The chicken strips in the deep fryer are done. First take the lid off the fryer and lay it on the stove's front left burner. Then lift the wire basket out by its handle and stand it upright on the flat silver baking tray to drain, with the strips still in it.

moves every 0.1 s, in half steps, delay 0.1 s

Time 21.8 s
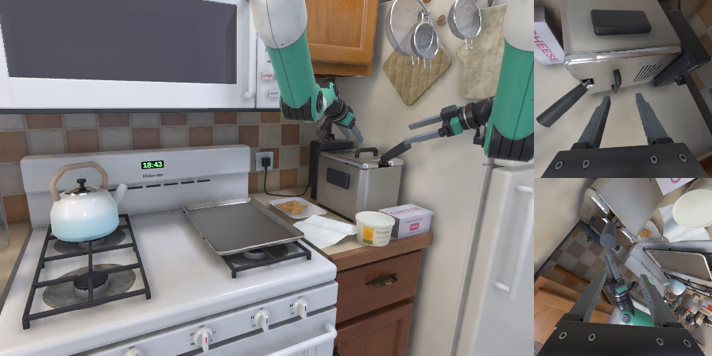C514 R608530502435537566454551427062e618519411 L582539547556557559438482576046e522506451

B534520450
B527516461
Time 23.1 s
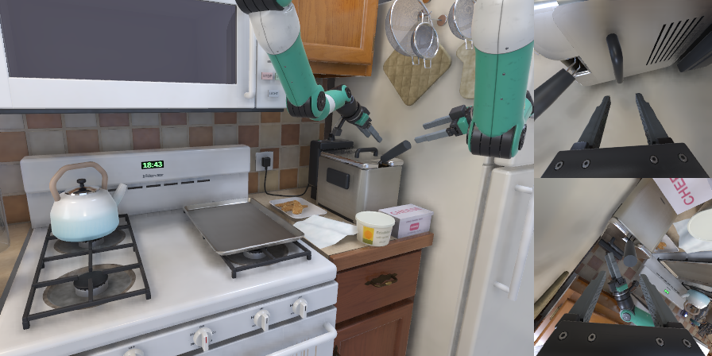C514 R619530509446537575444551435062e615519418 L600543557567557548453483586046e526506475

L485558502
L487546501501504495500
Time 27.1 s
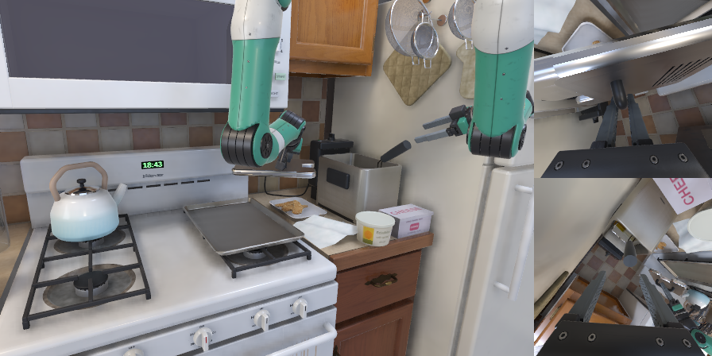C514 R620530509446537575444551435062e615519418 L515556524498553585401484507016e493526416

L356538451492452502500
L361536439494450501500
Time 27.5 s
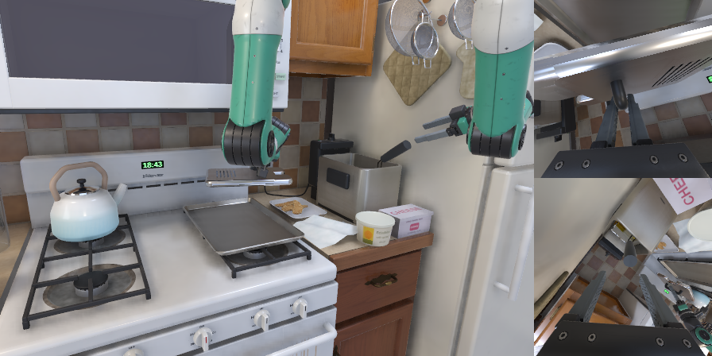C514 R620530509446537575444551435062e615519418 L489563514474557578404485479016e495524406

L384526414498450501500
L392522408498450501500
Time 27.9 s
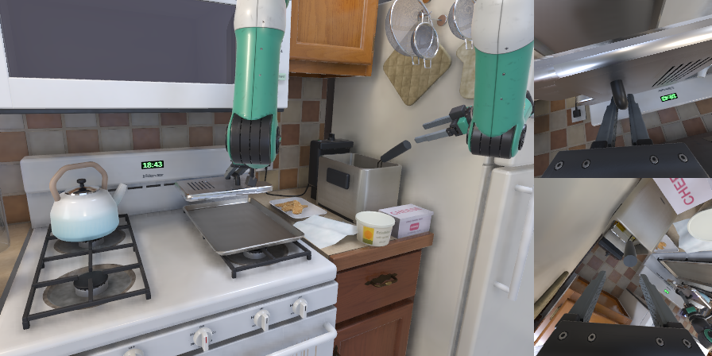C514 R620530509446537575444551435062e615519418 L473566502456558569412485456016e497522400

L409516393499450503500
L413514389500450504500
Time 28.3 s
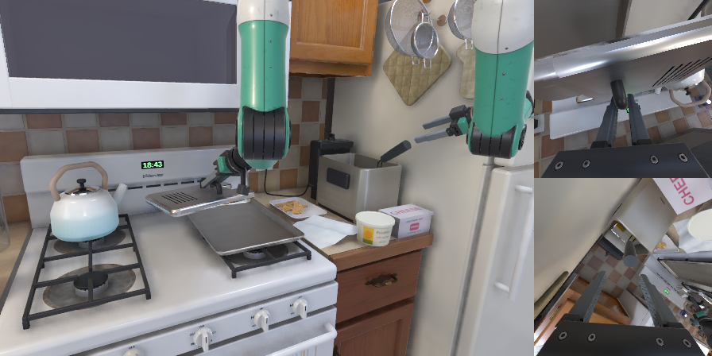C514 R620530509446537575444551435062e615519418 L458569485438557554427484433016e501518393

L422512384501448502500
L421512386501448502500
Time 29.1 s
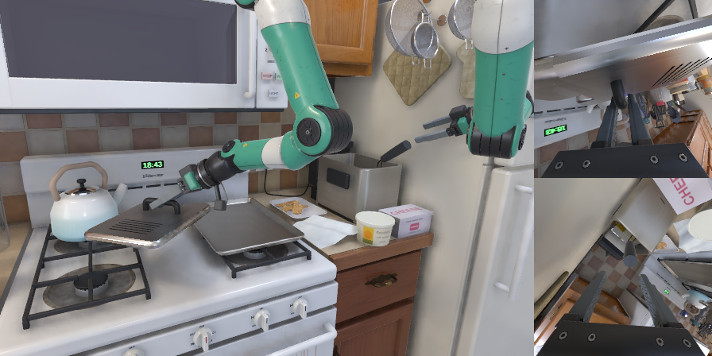C514 R620530509446537576444551435062e615519418 L432573450417555512475484404016e527518404

L393518426499448503500
L385524439498450501500
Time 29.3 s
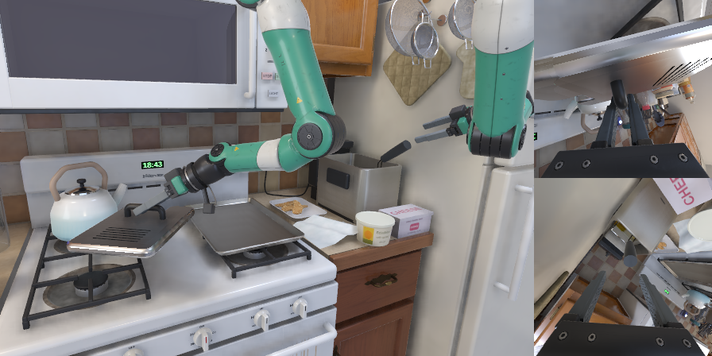C514 R620530509446537575444551435062e615519418 L423574443416554500489484402016e527520413

L381534453498452501500
L389550467498458501500
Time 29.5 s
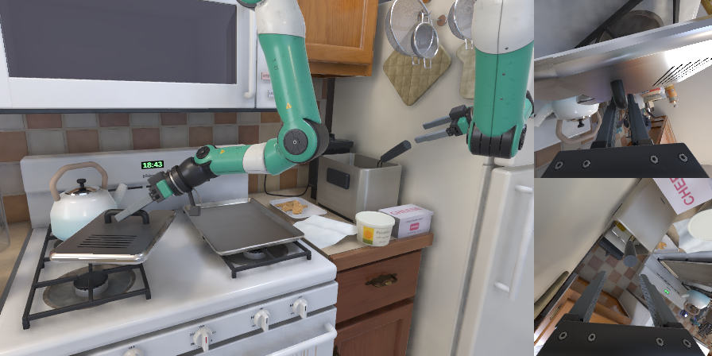C514 R620530509446537575444551435062e615519418 L414576438416553488504484401016e521524419

L408564477498464501500
L435572484499474498500
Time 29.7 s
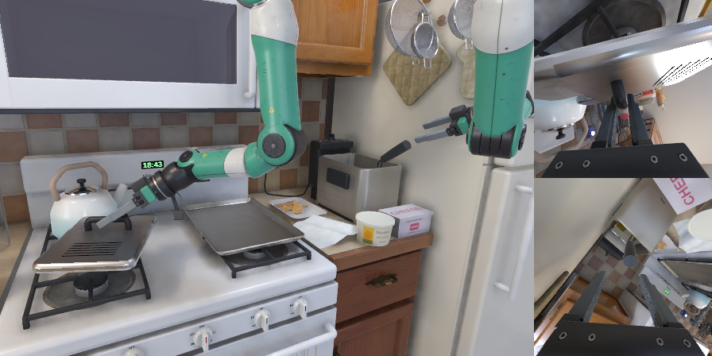C514 R619530509446537575444551435062e615519418 L405581435418553478516484403016e511527425

L457572490499484498500
L476566495501490497500
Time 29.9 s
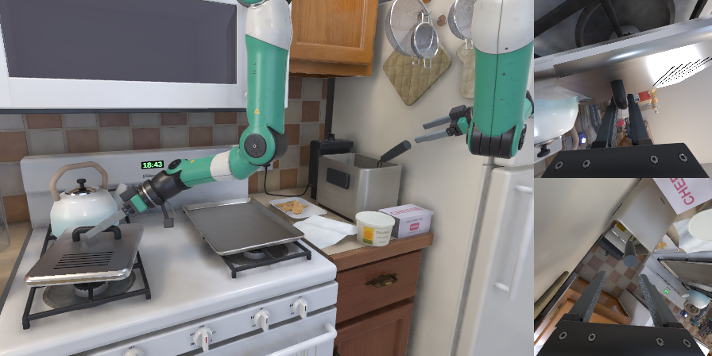C514 R620530509446537575444551435062e615519418 L399586434420552472523483404016e501528429

L487556498
L496542500
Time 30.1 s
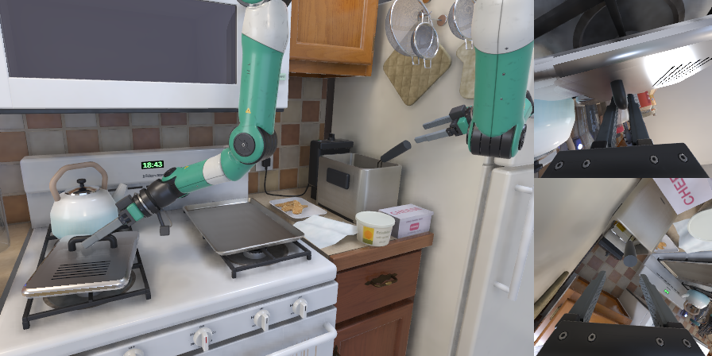C514 R620530509446537575444551435062e615519418 L397592433421553470526484405016e495528432

L498528501
hold
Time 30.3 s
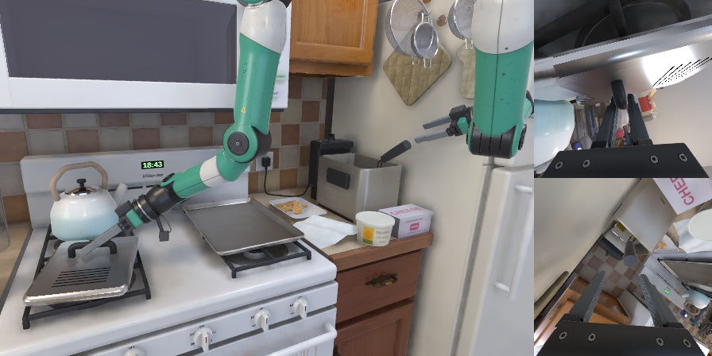C514 R620530509446537575444551435062e615519418 L397595433421553469526484405016e492527433

L500506500
hold
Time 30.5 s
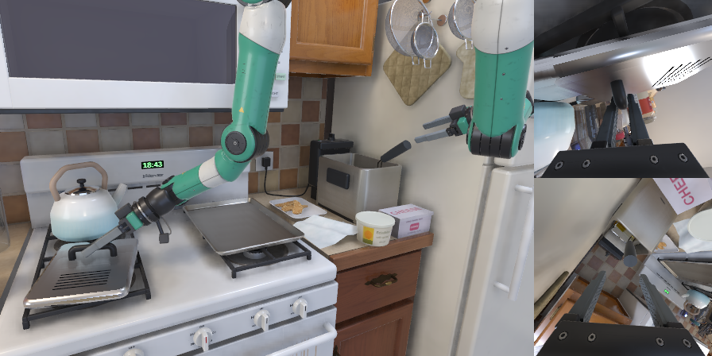C514 R620530509446537575444551435062e615519418 L397596433421553469526484405016e491527434

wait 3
L500502500500500500510
L500502500500500500508
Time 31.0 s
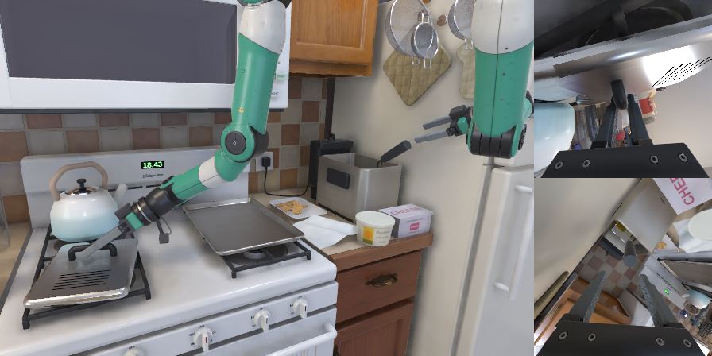C514 R620530509446537575444551435062e615519418 L397596433421553469526483405016e491527434

hold
L500500500
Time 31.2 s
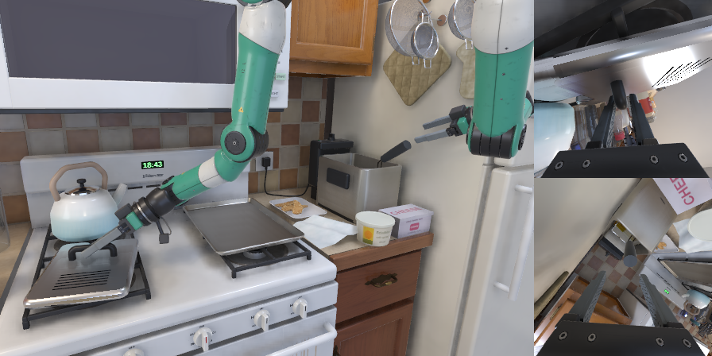C514 R619530509446537575444551435062e615519418 L397597433421553469526483405024e491527434

L503486501500500500522
L505460501
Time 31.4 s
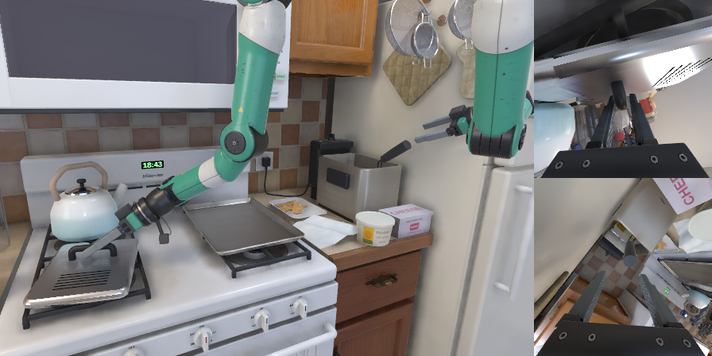C514 R619530509446537575444551435062e615519418 L397597433421553469526483405024e491527434

L501432502503500501500
L491408501505500501500
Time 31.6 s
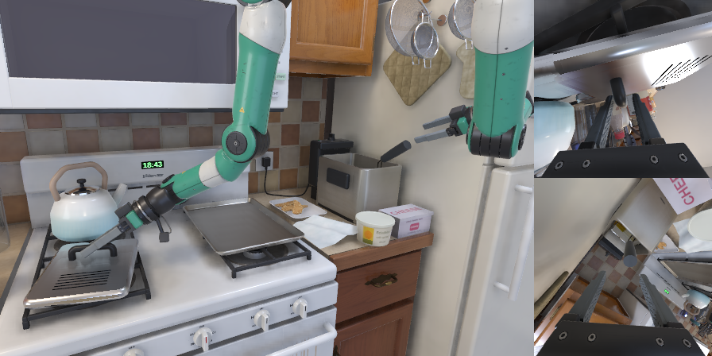C514 R619530509446537575444551435062e615519418 L397593433421553469526483405046e494528432

L476398498509500499500
L463396496509500499500
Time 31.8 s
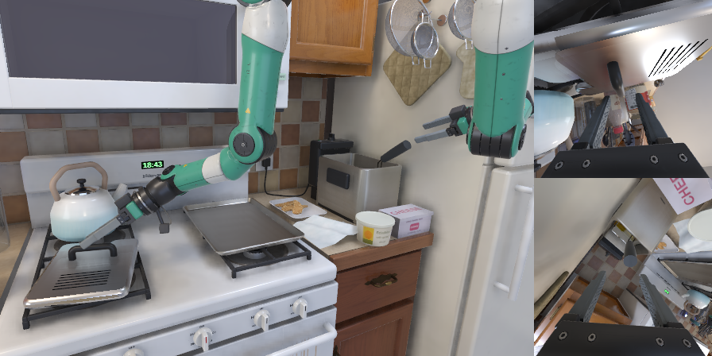C514 R620530509446537575444551435062e615519418 L397588433421554470526485405046e496528431

L457406493512500500500
L455422494510500501500
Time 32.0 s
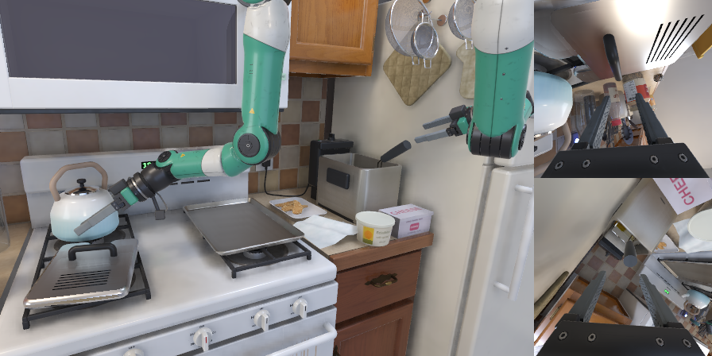C514 R620530509446537575444551435062e615519418 L394579433422555471526487404046e498528431

L464444493507500500500
L477468497
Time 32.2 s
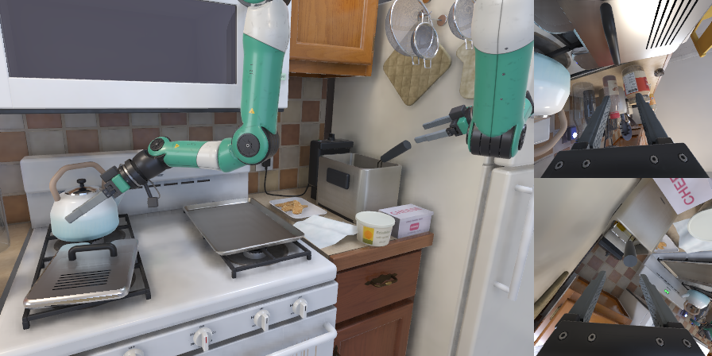C514 R620530509446537575444551435062e615519418 L391572433422556473526490404046e497528431

hold
hold
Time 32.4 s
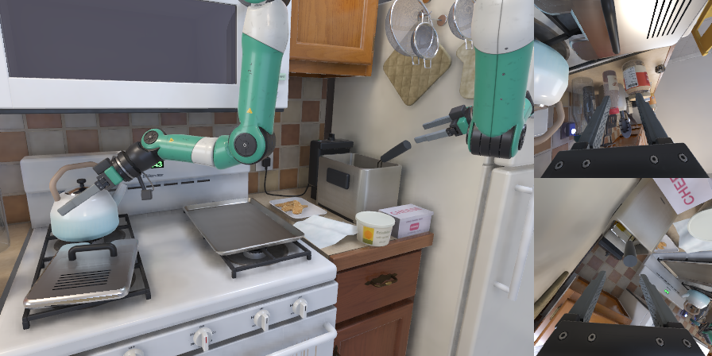C514 R619530509446537575444551435062e615519418 L388568432422556474526492404046e495528431

hold
hold
hold
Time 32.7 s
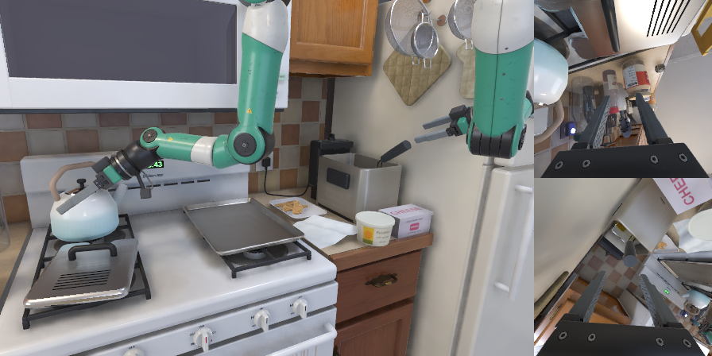C514 R620530509446537575444551435062e615519418 L388568432421556474526492404046e495528431

hold
L501500497
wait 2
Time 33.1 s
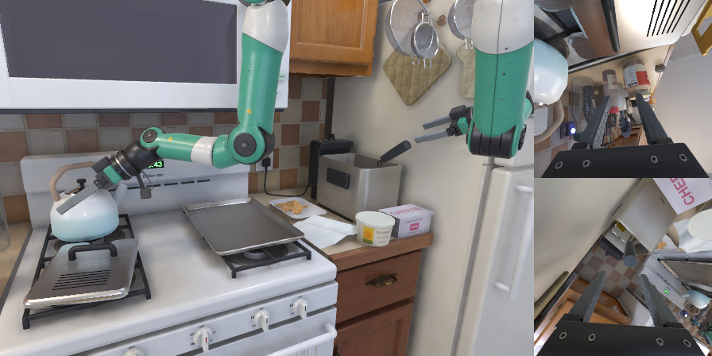C514 R620530509446537575444551435062e615519418 L388568432421556474526492404046e495528431

hold
hold
R486514508501496497500
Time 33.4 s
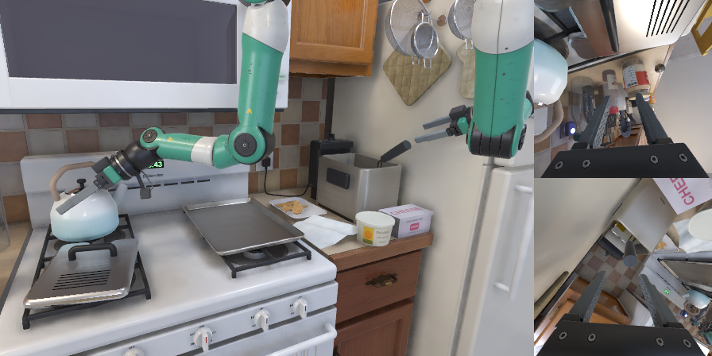C514 R620530509446537575444551435062e615519418 L388568432421556474526492404046e495528431

R473532518502490496500
R459550537503488494500
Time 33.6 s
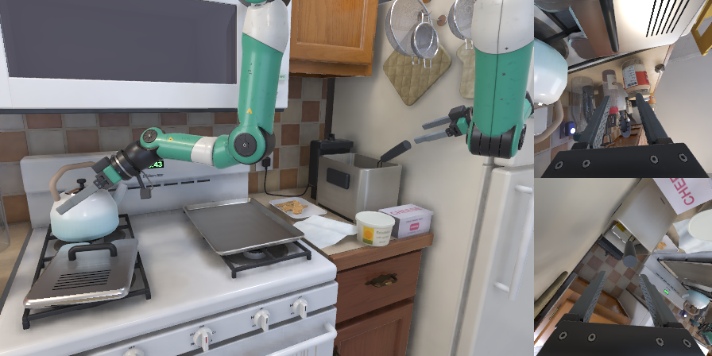C514 R619531510445537575445551434062e615519418 L388568432421556474526492404046e495528431

R455560554504490495500
R451566572
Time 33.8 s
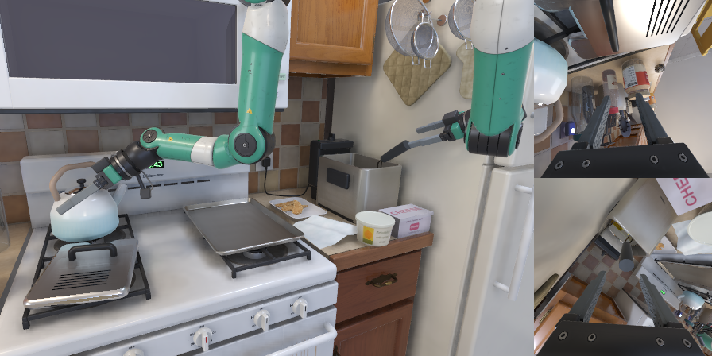C514 R614536514443537573449553433062e614518421 L388568432421556474526492404046e495528431

R452570581
R456566580499500498500
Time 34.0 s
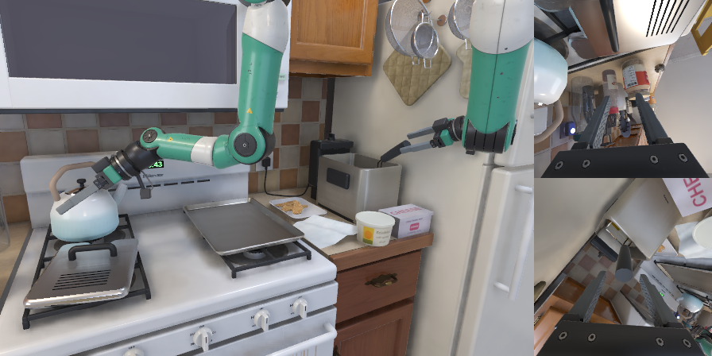C514 R611540519442537573449554432062e614518423 L388568432421556474526492404046e495528431

R463558572
R471546558
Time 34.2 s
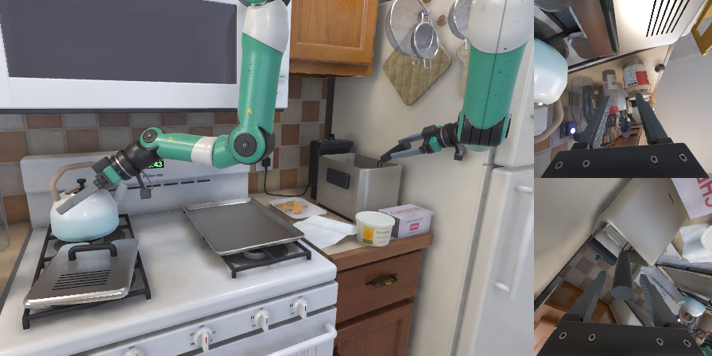C514 R607547527441537572450554432062e614514430 L388568432421556474526492404046e495528431

R479536544
R486526531
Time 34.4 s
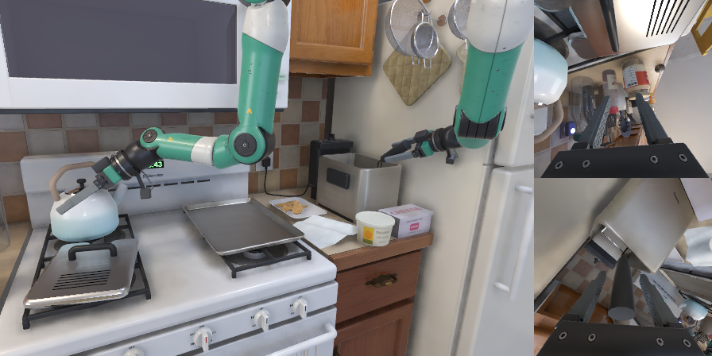C514 R605550530442537572450554432062e614512433 L388568432421556474526492404046e495528431

R491518521
hold
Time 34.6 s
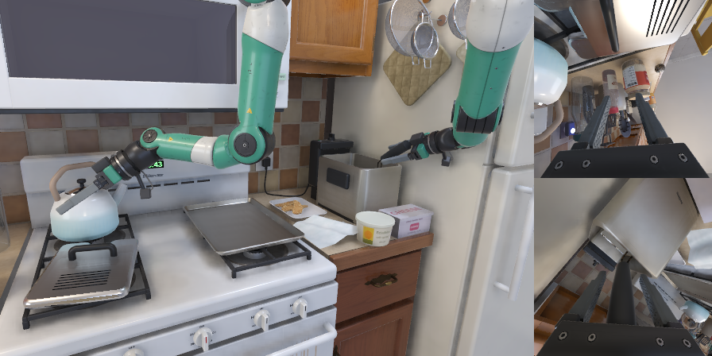C514 R604552533442537572450554432062e615509437 L388568432421556474526492404046e495528431

hold
hold
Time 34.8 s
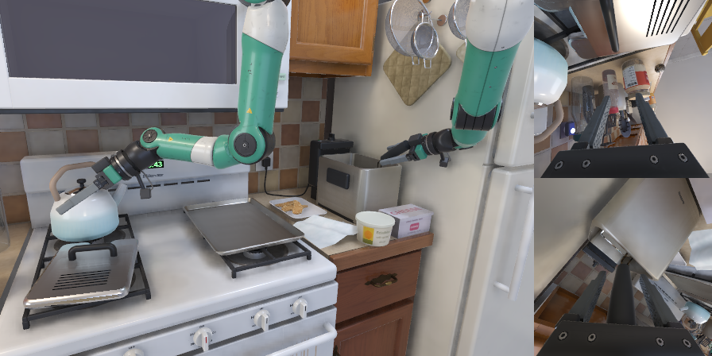C514 R603552534442537572450554432062e615508438 L388568432421556474526492404046e495528431

R500500500500500500460
R500500500500500500460
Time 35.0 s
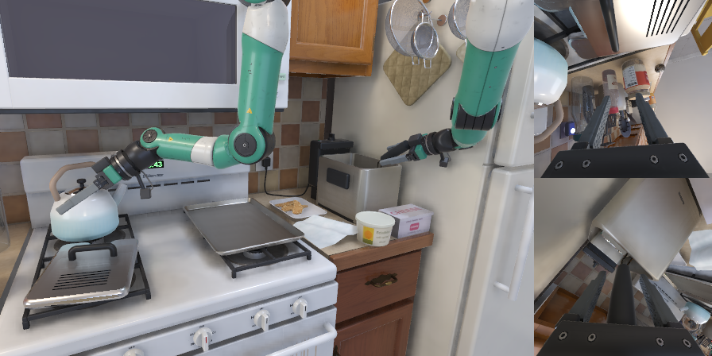C514 R603552534442537573450554432062e615508438 L388568432421556474526492404046e495528431

R500500500500500500460
R500500500500500500460
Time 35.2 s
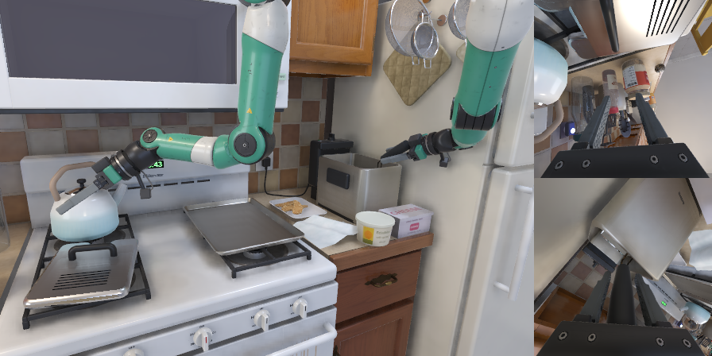C514 R603552534442537573450554432030e615508438 L388568432421556474526492404046e495528431

R500500500500500500470
hold
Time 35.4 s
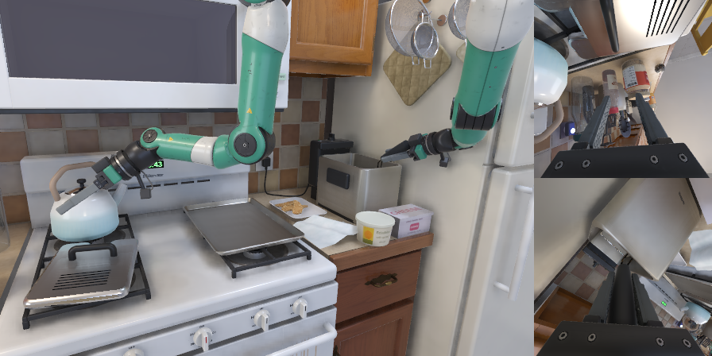C514 R603552534442537573450554432030e615508438 L388568432421556474526492404046e495528431

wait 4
R499502498
hold
hold
R499488498
R497472499
R498450501
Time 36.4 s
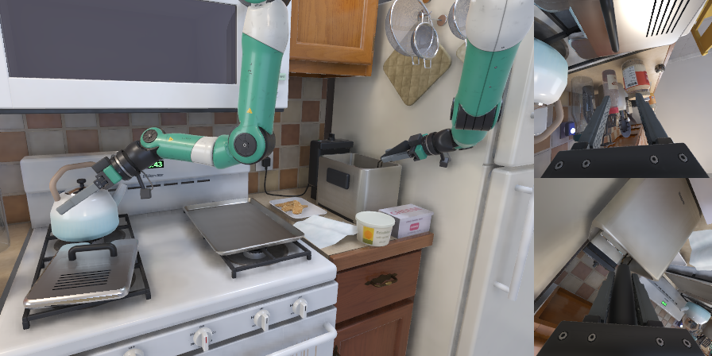C514 R603552533442538572450553432030e614509437 L388568432421556474526492404046e495528431

R499430503
R500414500
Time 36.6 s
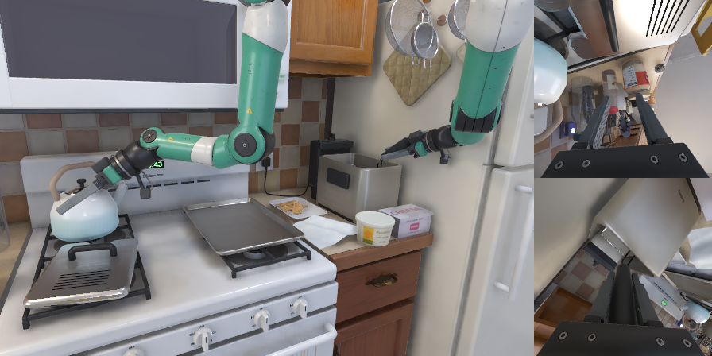C514 R603549533442539572450553432030e614510436 L388568432421556474526492404046e495528431

R500400500
R501390502504500502500
